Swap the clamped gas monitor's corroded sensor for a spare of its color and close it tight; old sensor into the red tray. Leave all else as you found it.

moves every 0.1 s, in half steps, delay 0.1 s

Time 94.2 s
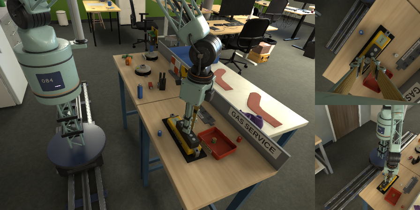C538 R541635386501600500566500575024e462475430

R498504501500580500500
R498504501500580500500
R499504503502580499500
R499504503502580499500
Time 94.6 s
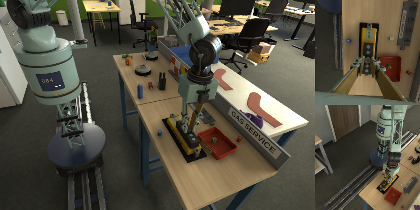C538 R541635385501600499597500523024e462475430

R500504500502580499500
R500504500500580500500
R500504500500580500500
R501504502502580499500
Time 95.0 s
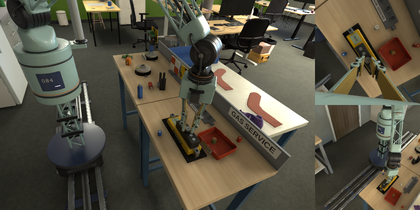C538 R541635386500600499593500463024e462475430

R501504502502580499500
R501504502500580500500
R501504502500580500500
R500504500502580499500
